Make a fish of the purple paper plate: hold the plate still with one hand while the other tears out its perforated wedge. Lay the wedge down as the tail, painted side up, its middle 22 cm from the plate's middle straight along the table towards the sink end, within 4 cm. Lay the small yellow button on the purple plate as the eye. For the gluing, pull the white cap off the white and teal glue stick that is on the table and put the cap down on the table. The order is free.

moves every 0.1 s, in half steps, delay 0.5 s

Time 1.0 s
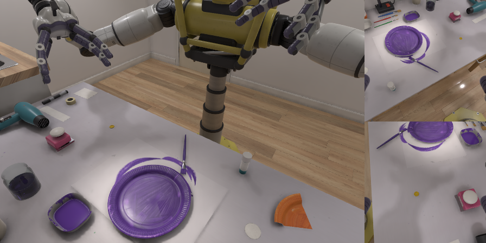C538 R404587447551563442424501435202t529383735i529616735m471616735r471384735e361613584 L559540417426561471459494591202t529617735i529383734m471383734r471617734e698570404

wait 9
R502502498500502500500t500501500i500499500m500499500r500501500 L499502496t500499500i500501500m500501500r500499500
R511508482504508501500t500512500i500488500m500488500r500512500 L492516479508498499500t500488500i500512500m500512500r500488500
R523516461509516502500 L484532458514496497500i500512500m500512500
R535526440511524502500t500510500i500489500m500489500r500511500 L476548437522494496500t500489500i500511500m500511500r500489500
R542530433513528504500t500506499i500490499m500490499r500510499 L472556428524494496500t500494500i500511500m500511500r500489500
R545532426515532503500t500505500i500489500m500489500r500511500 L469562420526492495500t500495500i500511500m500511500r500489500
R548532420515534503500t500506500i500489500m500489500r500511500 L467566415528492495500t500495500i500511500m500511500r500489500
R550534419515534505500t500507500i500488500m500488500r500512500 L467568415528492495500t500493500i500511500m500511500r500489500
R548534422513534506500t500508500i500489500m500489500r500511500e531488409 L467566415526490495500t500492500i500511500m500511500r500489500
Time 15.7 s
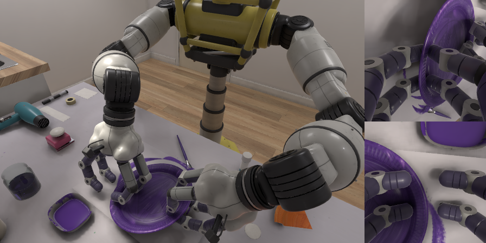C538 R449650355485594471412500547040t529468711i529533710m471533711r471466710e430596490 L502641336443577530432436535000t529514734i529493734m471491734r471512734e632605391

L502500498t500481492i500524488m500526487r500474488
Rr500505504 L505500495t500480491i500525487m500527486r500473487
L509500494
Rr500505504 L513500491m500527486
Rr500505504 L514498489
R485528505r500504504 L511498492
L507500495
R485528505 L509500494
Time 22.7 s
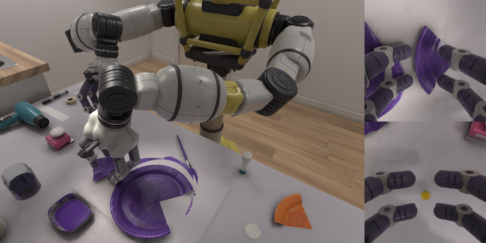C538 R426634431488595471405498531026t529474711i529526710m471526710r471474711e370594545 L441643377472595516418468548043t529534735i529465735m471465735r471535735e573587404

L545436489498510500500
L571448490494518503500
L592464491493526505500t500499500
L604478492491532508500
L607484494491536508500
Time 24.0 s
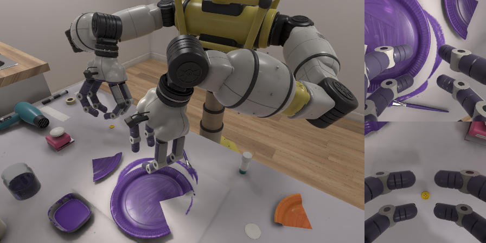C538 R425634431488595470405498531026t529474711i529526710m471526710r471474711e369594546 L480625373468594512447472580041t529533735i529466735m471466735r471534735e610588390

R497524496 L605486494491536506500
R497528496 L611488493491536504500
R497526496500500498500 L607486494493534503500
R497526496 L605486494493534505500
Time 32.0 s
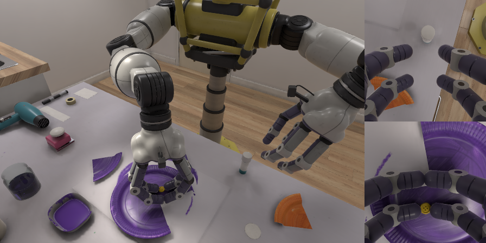C538 R489650350506595469402500480000t529488710i529511710m471520711r471480711e440587484 L575618369462591514535500594041t529533735i529466735m471466735r471534735e702590408

Rt500487501i500515501m500506500r500493500
hold
Rm500503500r500497500
hold
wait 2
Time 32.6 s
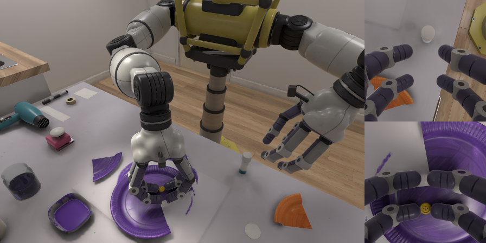C538 R489650350506595469402500480013t529479711i529518710m471522710r471478710e440587484 L575618369462591514535500594041t529533735i529466735m471466735r471534735e702590408

hold
R500490500
R500472500
R503450504500498500500t500491500i500510500m500510500r500490500
R510434510500492500500
R525436522500482498500m500508500r500492500
R541456535500472498500
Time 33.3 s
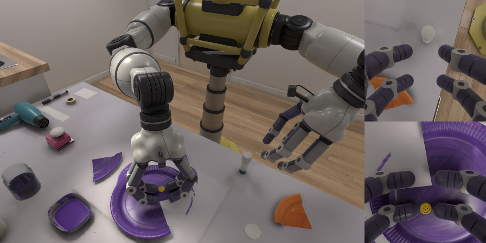C538 R489650350506595469402500480027t529473711i529526711m471526711r471474711e440587484 L575618369462591514535500594041t529533735i529466735m471466735r471534735e702590408

R551480543498464498500
R556492546497462496500
R556492546499460496500e483524509
R554492547501462496500
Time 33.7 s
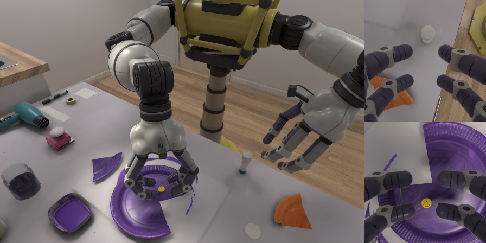C538 R489641351507595469402500478040t529467711i529533711m471533711r471467711e439582484 L575618369462591514535500594041t529533735i529466735m471466735r471534735e702590408

R556492546501460494500
R556494546501462496500
R556494546499462496500
R557494544499462496500
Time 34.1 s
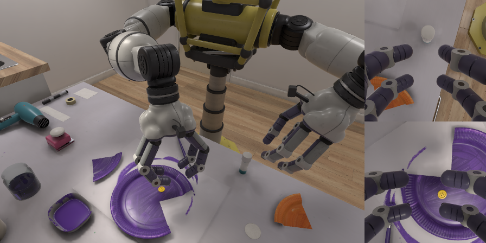C538 R499635358514594469410499456046t529464711i529536711m471535711r471465711e433583486 L575618369461591514535500594041t529533735i529466735m471466735r471534735e702590408

R553494545499462496500
R553492543501462496500
R550494539501466496500
R548496538501468496500
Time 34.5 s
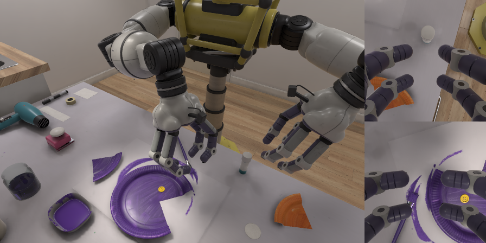C538 R511632368524593473425500433046t529464711i529536711m471535711r471465711e431586488 L574618369462591514535500594041t529533735i529466735m471466735r471534735e702590408

R548500528501474496500
R556508514500480498500
R557516501500486498500
R549518493e540510486
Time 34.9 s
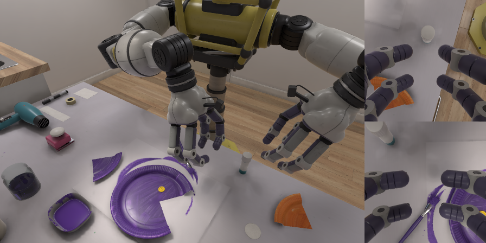C538 R523631378532592478446499416046t529464711i529536711m471535711r471465711e430588488 L575618369462591514535500594041t529533735i529466735m471466735r471534735e702590408

R531512490e531510490
hold
R504502499
R498500500
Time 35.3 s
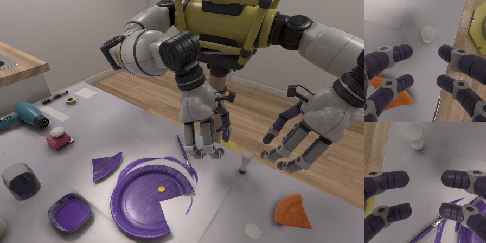C538 R533630383538591484463499407046t529464711i529536711m471535711r471465711e434589487 L574618369462591514535500594041t529533735i529466735m471466735r471534735e702590408

R500500500500500500500
hold
R500500500
R508508499 L493508503
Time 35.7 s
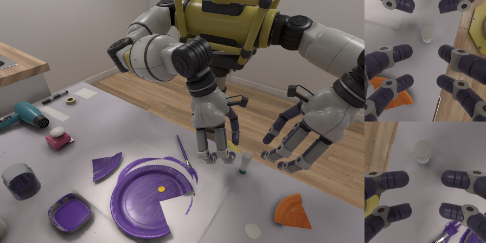C538 R541633382538591486466500406046t529464711i529536711m471535711r471465711e441590484 L575618369462591514535500594041t529533735i529466735m471466735r471534735e702590408

R523520494 L478520512
R539534491 L467534519
R543544490 L465544521
R539548491 L469548518
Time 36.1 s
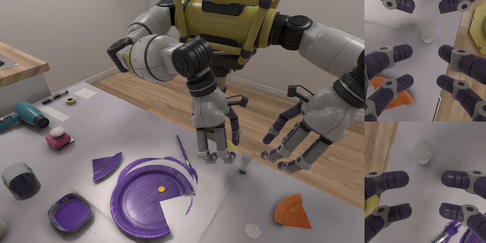C538 R541633382538591486465500406046t529464711i529536711m471535711r471465711e440590484 L575618369462591514535500594041t529533735i529466735m471466735r471534735e702590408

R527546493 L476546511
R519540494 L481538508
R513532495 L487530507
R509522496 L493518503
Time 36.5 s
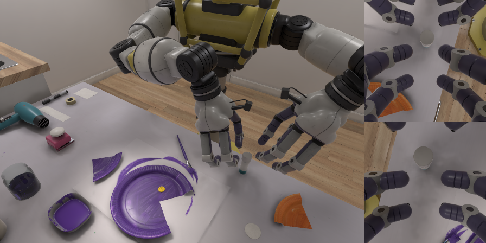C538 R545637381538591486466500406046t529464711i529536711m471535711r471465711e444591484 L571622371462591514535500594041t529533735i529466735m471466735r471534735e700592407

L498508500
hold
L500500500
hold
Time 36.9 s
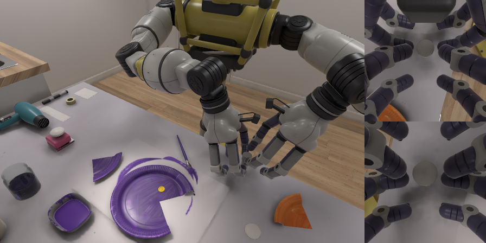C538 R551646379538591486466500406046t529464711i529536711m471535711r471465711e449595483 L565631374462591514535500594041t529533735i529466735m471466735r471534735e698595407

Rt500504500i500496500m500495500r500505500 Lt500494500i500505500m500505500r500494500
hold
Rt500504500i500494500m500495500r500505500 Lt500494500i500505500m500505500
Rt500504500i500494500m500495500r500505500 Lt500494500i500505500m500505500r500494500
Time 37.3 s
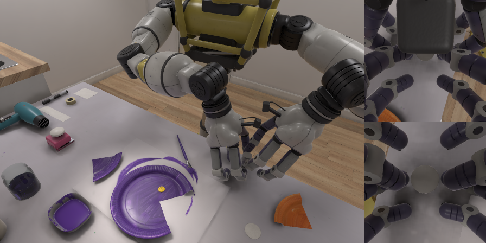C538 R552649379538591486465500406046t529464711i529536711m471535711r471465711e450596483 L564634375462591514535500594041t529533735i529466735m471466735r471534735e698596407

Ri500494500m500495500r500505500 Lt500494500i500505500m500505500r500494500
Rt500503500i500494500m500495500r500505500 Lt500499500i500501500m500505500
Rt500503500i500494500m500495500r500505500 Lm500505500r500494500
Rt500504500i500494500m500495500r500505500 Li500500499m500505500r500494500
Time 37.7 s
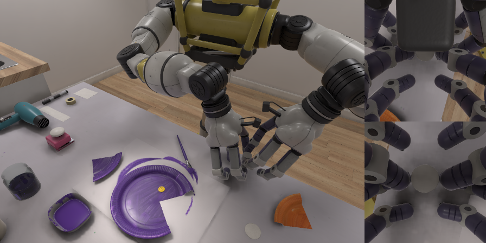C538 R552649379538591486465500406039t529468711i529533711m471532711r471468711e450596483 L564634375462591514535500594032t529528735i529470735m471470735r471529735e698596407

Rt500504499i500499499m500495500r500505500 Lm500505500r500494500
Rt500504499m500495500r500505500 Lm500505500r500494500
Rt500504500m500495500r500505500 Lm500505500r500494500
Rt500499500m500495500r500505500 Lm500505500r500494500
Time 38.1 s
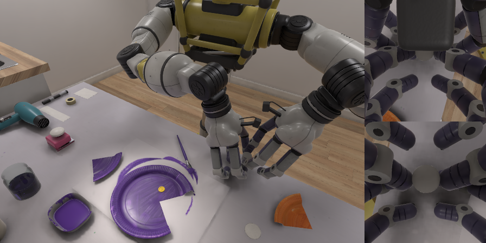C538 R552649379538591486465500406029t529471711i529526711m471526711r471474711e450596483 L564634375462591514535500594028t529525735i529472735m471476735r471523735e698596407

Rm500495500r500505500 Lm500506500r500494500
Rm500495500r500505500 Lm500506500r500495500
Rm500495500r500505500 Lm500506500
Rm500495500r500505500 Lt500492497i500509497m500508496r500491496
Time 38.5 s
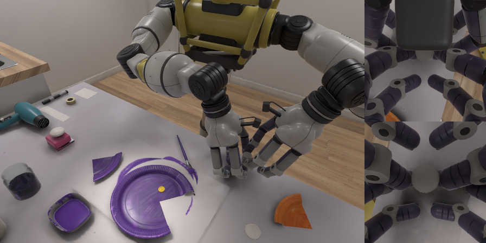C538 R552649379538591486465500406023t529476710i529524711m471520711r471480711e450596483 L564634375462591514535500594029t529526735i529471735m471481735r471517735e698596407

Rt500502500m500499500r500501500 Lt500480492i500527490m500525487r500473486
Rt500510497i500488495m500490494r500510494 Lt500469486i500543480m500540475r500458474
Rt500517492i500477488m500479486r500521486 Lt500467484i500547476m500544472r500454471
Rt500521488i500469482m500471480r500528480 Lm500544473
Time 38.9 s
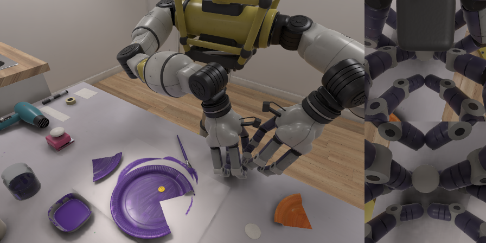C538 R552649379538591486465500406025t529474711i529525711m471514711r471486711e450596483 L564634375462591514535500594029t529526735i529471735m471487735r471511735e698596407

Rm500473481 L500498500
Rt500521488i500469482m500472481r500528481 L500496500
L500492500
L500488500
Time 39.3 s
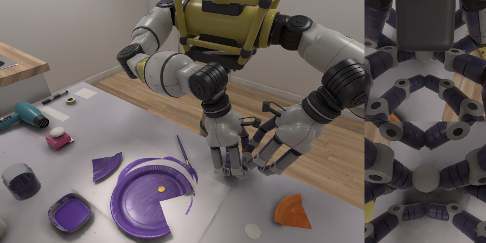C538 R552649379538591486465500406020t529478710i529523710m471510709r471490709e450596483 L564634375462591514535500594024t529523734i529473734m471490733r471508734e698596407

L500484500
L500482498
L500476498
L500472500
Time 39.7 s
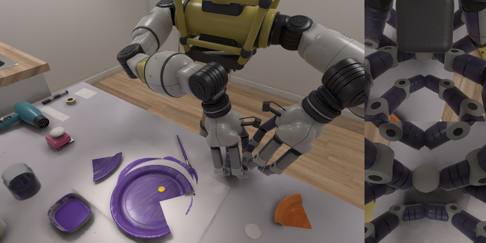C538 R552649379538591486465500406017t529479710i529522709m471510709r471490709e450596483 L564634375462591514535500594023t529522734i529474734m471490733r471508733e698596407

L502476500
L500476502
L500480500
L500490500
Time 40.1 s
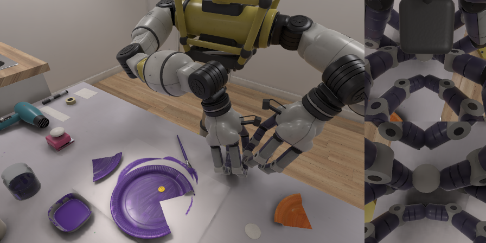C538 R552648379538591485465500406017t530479710i529522709m471510709r471490709e450596483 L564631375462591514535500594023t529522734i529474733m471490733r471508733e698596406

hold
hold
hold
R500502500t500517490i500473486m500476485r500524485 L504502497t501473488i500540482m500538479r500461478
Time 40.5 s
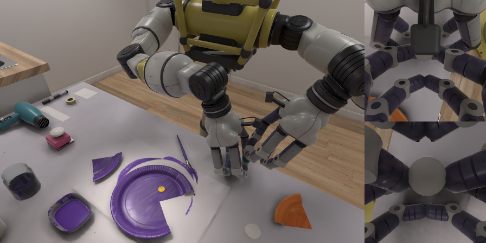C538 R552649379538591486465500406017t530479710i529522709m471510709r471490709e450596483 L564625375461591514534500594023t529522734i529474734m471490733r471508733e697594406

Rt500512494i500481492m500483491r500517491 L509502494t501478491i500533486m500531484r500468483
Rt500504498i500493498m500494497r500506497 L515502491t500483494i500525491m500523489r500475488
R500502500t500499500i500501500m500501500r500499500 L518500488t500489496i500518494m500516493r500483492
Rt500497500i500502500m500503500r500497500 L520502486t500492497i500512496m500511495r500488495
Rt500496499i500504499m500504499r500496499 L522502486t500493498i500510497m500508497r500490496
